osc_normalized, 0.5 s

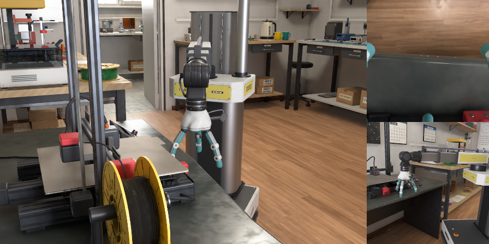R 709 228 30, 0 0 -100, 97 24 0, 142, tips 0 -82 147, 71 41 147, -71 41 147. Camera 1752 614 442, -89 -37 -26, -38 93 0

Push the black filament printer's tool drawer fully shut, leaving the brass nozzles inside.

[0.020, -0.016, 0.000, 0.000, 0.000, 0.000, -1.00, 0.000, 0.000, 0.000, 0.000, 0.000, 0.000, -0.007, 0.001, -0.001]
